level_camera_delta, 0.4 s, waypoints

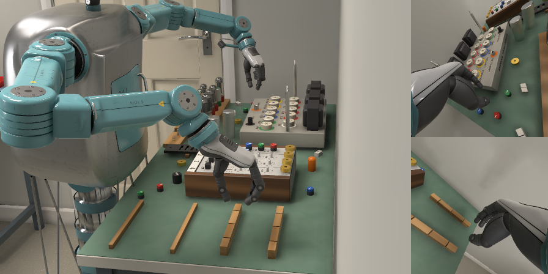R 36 510 988, -1 100 0, 97 1 -23, 30, tips 15 24 124, 24 69 126, 6 69 125. L 147 546 1929, -3 100 -2, -56 0 83, 15, tips 15 -26 124, 15 -68 125, 7 -44 74. Base. Camera 643, -2 36 93, 100 6 0

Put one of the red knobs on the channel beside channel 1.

R500500500t500500500i500501500m500500500 L505545544502485498501t500500500i499501500m500499500 B500500500
